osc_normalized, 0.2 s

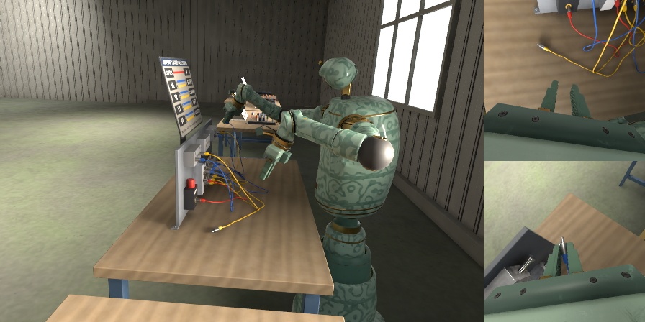R 607 -398 1133, 48 -35 -80, -61 -79 -2, 13. L 384 327 1067, 38 -15 -91, -37 -93 0, 25. Base. Camera 390 1470 1429, 6 -96 -27, -100 -8 4

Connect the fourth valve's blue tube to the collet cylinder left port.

[-0.025, 0.279, 0.044, -0.002, -0.005, 0.114, 1.00, 0.000, 0.000, 0.000, 0.000, 0.000, 0.000, 0.55, 0.000, 0.000, 0.000]
